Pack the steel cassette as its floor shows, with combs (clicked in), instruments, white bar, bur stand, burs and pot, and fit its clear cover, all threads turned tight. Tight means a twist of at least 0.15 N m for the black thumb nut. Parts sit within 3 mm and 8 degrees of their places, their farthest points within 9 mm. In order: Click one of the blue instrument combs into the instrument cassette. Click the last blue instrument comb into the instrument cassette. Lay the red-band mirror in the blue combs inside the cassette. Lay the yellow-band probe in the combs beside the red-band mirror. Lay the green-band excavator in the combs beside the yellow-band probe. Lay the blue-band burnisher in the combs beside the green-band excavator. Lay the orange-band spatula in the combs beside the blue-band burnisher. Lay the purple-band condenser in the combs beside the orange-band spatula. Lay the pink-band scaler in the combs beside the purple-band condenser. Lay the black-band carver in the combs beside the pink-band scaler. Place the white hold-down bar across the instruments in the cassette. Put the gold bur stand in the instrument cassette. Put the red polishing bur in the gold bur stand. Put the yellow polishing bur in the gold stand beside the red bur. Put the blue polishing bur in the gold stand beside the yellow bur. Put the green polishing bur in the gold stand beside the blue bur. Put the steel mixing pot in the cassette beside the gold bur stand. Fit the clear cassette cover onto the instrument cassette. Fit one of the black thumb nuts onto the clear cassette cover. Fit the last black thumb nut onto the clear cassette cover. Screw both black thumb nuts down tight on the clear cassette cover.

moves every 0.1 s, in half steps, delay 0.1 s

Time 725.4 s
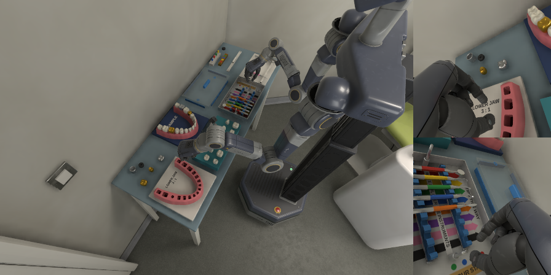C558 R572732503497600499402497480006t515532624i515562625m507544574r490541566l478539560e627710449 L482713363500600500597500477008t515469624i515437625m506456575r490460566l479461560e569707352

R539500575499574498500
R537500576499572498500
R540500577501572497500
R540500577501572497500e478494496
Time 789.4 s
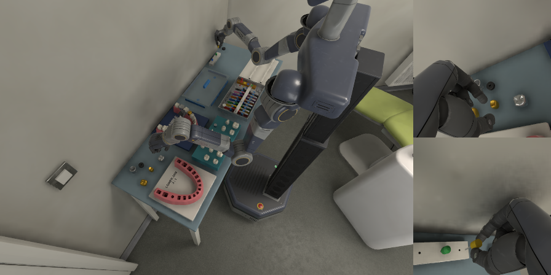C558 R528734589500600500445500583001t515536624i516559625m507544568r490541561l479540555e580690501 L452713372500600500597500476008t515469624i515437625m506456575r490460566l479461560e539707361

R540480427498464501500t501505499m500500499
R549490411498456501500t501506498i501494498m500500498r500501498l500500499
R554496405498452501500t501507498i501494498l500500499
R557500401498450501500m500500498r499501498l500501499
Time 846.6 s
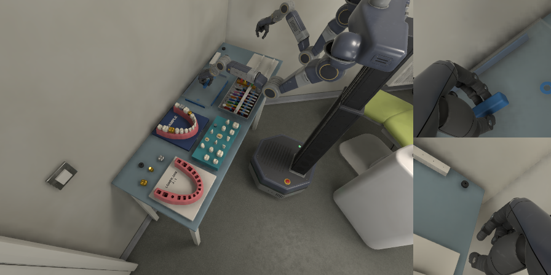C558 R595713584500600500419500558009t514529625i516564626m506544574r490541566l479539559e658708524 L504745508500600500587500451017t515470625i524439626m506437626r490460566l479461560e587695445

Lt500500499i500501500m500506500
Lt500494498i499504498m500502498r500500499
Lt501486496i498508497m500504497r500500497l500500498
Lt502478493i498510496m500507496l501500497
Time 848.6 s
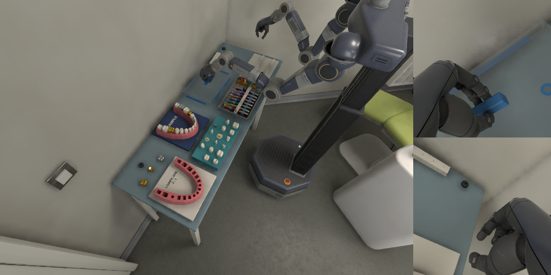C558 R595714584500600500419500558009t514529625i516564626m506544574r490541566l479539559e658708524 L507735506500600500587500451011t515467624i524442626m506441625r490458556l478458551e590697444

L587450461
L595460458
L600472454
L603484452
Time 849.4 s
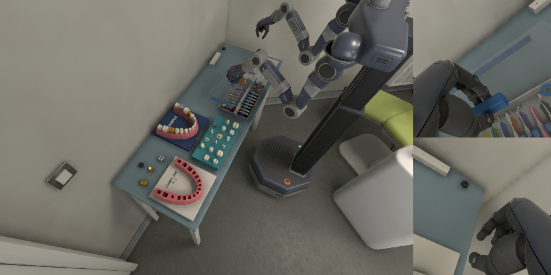C558 R595713584500600500419500558009t514529625i516564626m506544574r490541566l479539559e658708524 L547723489500600501588501452011t514467624i524442626m506441625r490458556l478458551e615710424

L548534478
L527538487
L510530493
L503518498
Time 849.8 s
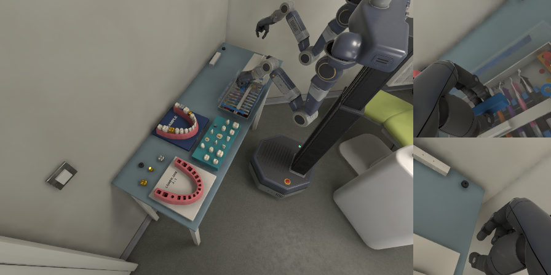C558 R595713584500600500419500558009t514529625i516564626m506544574r490541566l479539559e658708524 L559730484501600501588500452011t514467624i524442626m506441625r490458556l478458551e625711414

hold
hold
hold
hold
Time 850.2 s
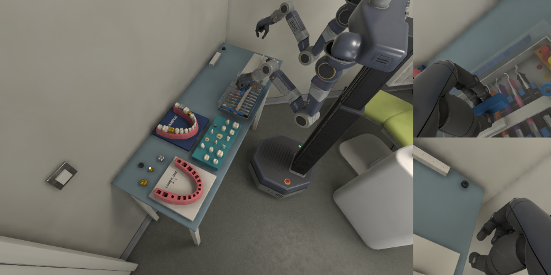C558 R595713584500600500419500558009t514529625i516564626m506544574r490541566l479539559e658708524 L559733484501600501588500452011t514467624i524442626m506441625r490458556l478458551e626711413

L499498498
hold
L499496498
hold
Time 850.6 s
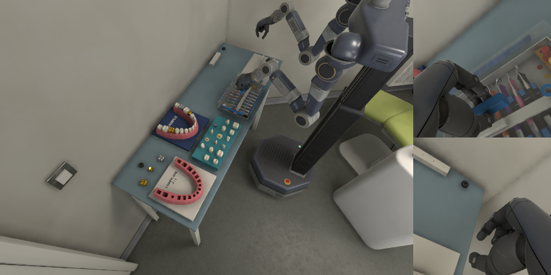C558 R595713584500600500419500558009t514529625i516564626m506544574r490541566l479539559e658708524 L559733484501600501588500452011t514467624i524442626m506441625r490458556l478458551e625711413

hold
Lt504480493r500499500
hold
L503498498500498500500
L503500498
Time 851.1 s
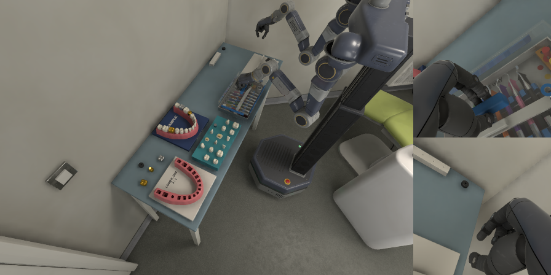C558 R595713584500600500419500558009t514529625i516564626m506544574r490541566l479539559e658708524 L558733484501600501588500452011t515467624i524442626m506441625r490457556l478458551e625711413

L502502499501498502500
L503502501
L503504501
L502508499500498500500
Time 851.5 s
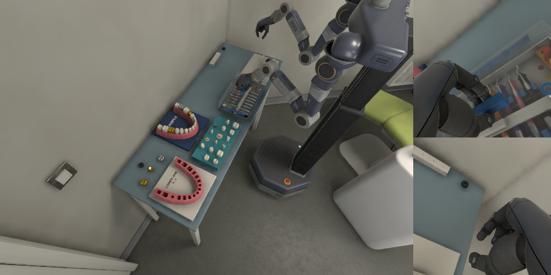C558 R595713584500600500419500558009t514529625i516564626m506544574r490541566l479539559e658708524 L559733484500600501589500454011t515467624i524442626m506441625r490457556l478458551e626711412

L502508499
L503506498
L503504498
hold
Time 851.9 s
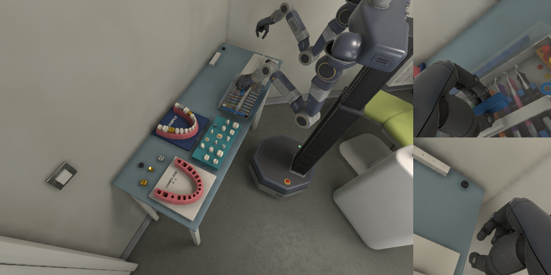C558 R595713584500600500419500558009t514529625i516564626m506544574r490541566l479539559e658708524 L559735484500600502589501455011t515467624i524442626m506441625r490457556l478458551e626711412

hold
L501498497
L501492497
L502486499
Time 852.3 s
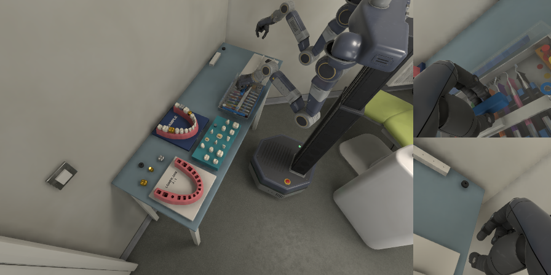C558 R595714584500600500419500558009t514529625i516564626m506544574r490541566l479539559e658708524 L559735484501600501589500455011t515467624i524442626m506441625r490457556l478458551e626711412

L502482499
L503486498
hold
hold
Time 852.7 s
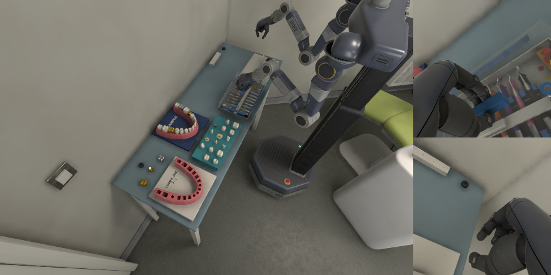C558 R595713584500600500419500558009t514529625i516564626m506544574r490541566l479539559e658708524 L559733484500600501589500455011t515467624i524442626m506441625r490457556l478458551e625711413

hold
L502498499498502501500
L502500499
L502502499500504500500
L501502497500504500500
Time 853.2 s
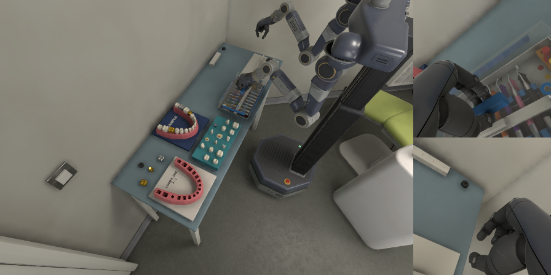C558 R595713584500600500419500558009t514529625i516564626m506544574r490541566l479539559e658708524 L559733484500600500589500453011t515467624i524442626m506441625r490457556l478458551e625711413

L501506497501504502500t502480493m500508497
L501508497
L501508497
L502506499
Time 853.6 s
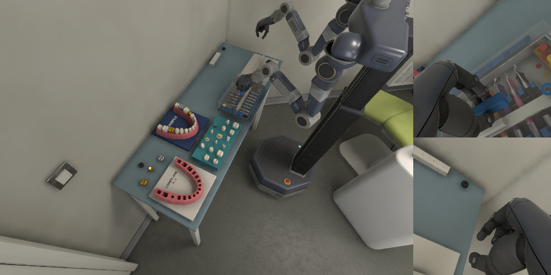C558 R595713584500600500419500558009t514529625i516564626m506544574r490541566l479539559e658708524 L559735484499600501587501451011t515467624i524442626m506441626r490457556l478458551e626711412

hold
L502500499
hold
hold
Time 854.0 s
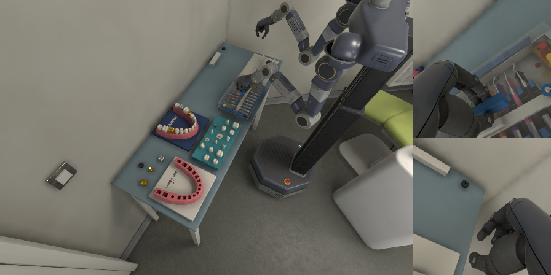C558 R595714584500600500419500558009t514529625i516564626m506544574r490541566l479539559e658708524 L559736484499600501587501451011t515467624i524442626m506441626r490457556l478458551e627711411

L501490497
L501484497
L502482499
L502484499
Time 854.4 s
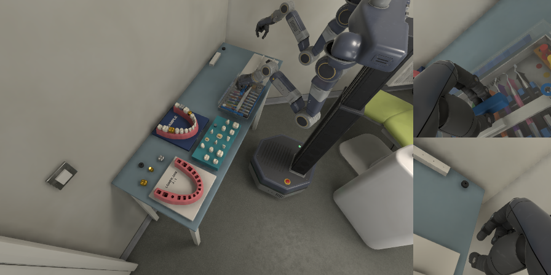C558 R595713584500600500419500558009t514529625i516564626m506544574r490541566l479539559e658708524 L559734484499600501587501451011t515467624i524442626m506441626r490457556l478458551e626711412

L502488499
hold
hold
hold
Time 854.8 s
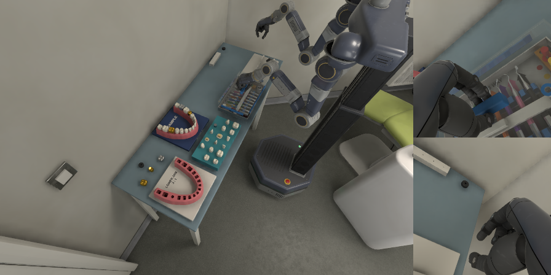C558 R595713584500600500419500558009t514529625i516564626m506544574r490541566l479539559e658708524 L559733484499600501587501451011t515467624i524442626m506441626r490457556l478458551e626711412

L502498499500498500500
L502500499497496499500
L503504498
L503506498498498501500
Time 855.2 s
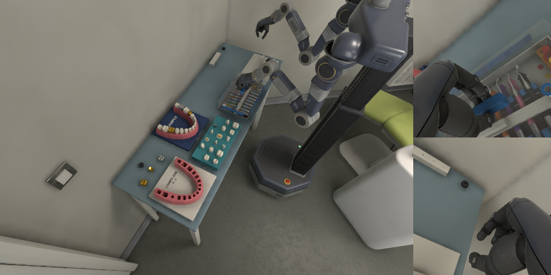C558 R595713584500600500419500558009t514529625i516564626m506544574r490541566l479539559e658708524 L559733484500600500588500453011t515467624i524442626m506441626r490457556l478458551e625711413

L502508499t503480493m499509496
L502508499
L502506499
L502502499
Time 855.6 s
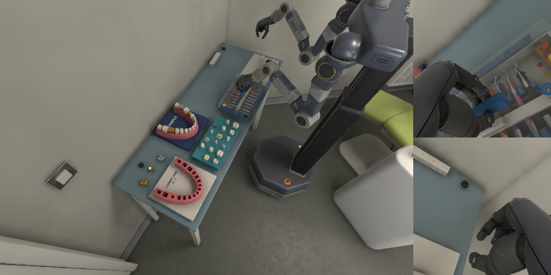C558 R595713584500600500419500558009t514529625i516564626m506544574r490541566l479539559e658708524 L559735484499600499589500454011t515467624i524442626m506441626r490457556l478458551e626711412

hold
hold
hold
L503498498502500503500
L505500497502500506500
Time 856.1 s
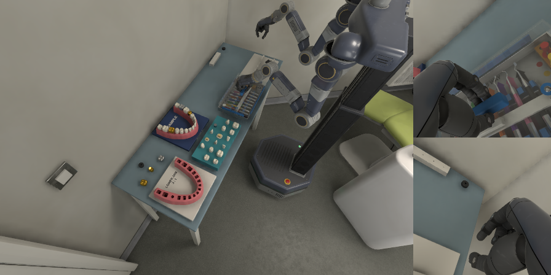C558 R595713584500600500419500558009t514529625i516564626m506544574r490541566l479539559e658708524 L559736484499600499589500453011t515467624i524442626m506441626r490457556l478458551e626711412

L505504497
L502506499502502503500
L499506498500500500500
L499504498
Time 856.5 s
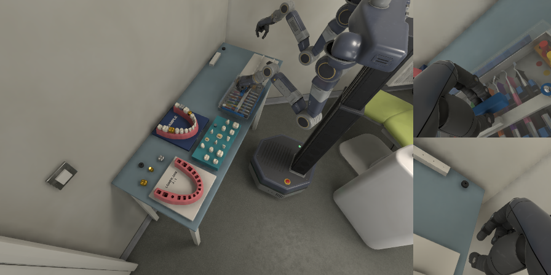C558 R595713584500600500419500558009t514529625i516564626m506544574r490541566l479539559e658708524 L559737484496600500588504453011t515467624i524442626m506441626r490457556l478458551e628711410

L497502499498500497500
L500502500498500497500
L500500500499500498500
hold
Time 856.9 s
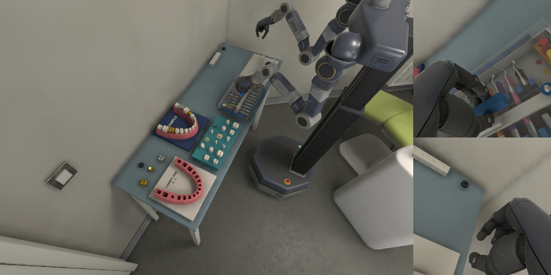C558 R595713584500600500419500558009t514529625i516564626m506544574r490541566l479539559e658708524 L559738484498600499588501453011t515467624i524442626m506441626r490457556l478458551e627711411

hold
Lt502484495i499508497m500507497
Lt501495499i500503499m500502499
Lt500501500i500499500m500499500
L502500499t500502500i499498500m500498500
Lt500502500i499496500m500496500
Lt500503500i500495500m500495500
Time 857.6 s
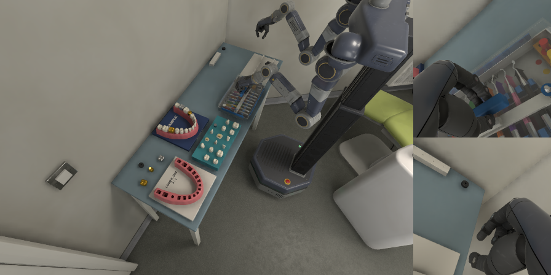C558 R595713584500600500419500558009t514529625i516564626m506544574r490541566l479539559e658708524 L558738484498600499588501453015t515470625i524441626m506440626r490457556l478458551e627711411

Lt500507500i500491500m500493500r500502504l501502503
Li500494500r500501503l501503504
Lt501506499r500502507l500501504
Ll500501502
